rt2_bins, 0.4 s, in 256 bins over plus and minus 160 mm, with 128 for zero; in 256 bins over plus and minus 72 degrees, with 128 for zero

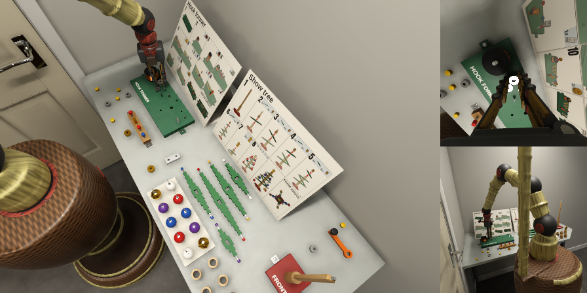R 612 158 55, 0 0 -100, 84 -55 0, 21. Base. Camera 289 -555 877, 32 33 -89, 73 -68 1

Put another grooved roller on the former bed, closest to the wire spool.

0 128 129 125 128 128 128 254 128 128 128
